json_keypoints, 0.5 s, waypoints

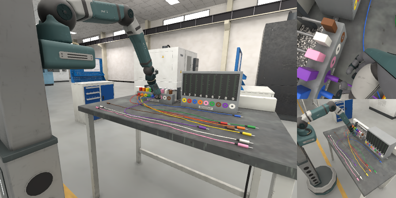R 726 7 64, 53 55 -64, -3 -75 -66, 11, tips 17 28 107, 17 65 108, 6 44 74. Base. Camera -201 -573 260, 81 56 -20, 57 -82 0
{"arm": {"points": [662.2, -59.0, 140.9, 726.6, 18.7, 74.1, 725.6, -4.8, 53.3], "thumb": [17.1, 28.2, 106.7], "index": [17.4, 65.5, 107.5], "middle": [6.3, 43.7, 73.9]}, "base": [0.0, 0.0, 0.000]}

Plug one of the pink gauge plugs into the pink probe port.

{"arm": {"points": [588.2, -36.7, 163.2, 639.9, 50.7, 95.9, 644.3, 18.0, 69.9], "thumb": [15.6, 17.7, 109.3], "index": [15.9, 77.0, 111.0], "middle": [6.3, 43.8, 73.2]}, "base": [0.3, 0.0, 0.000]}
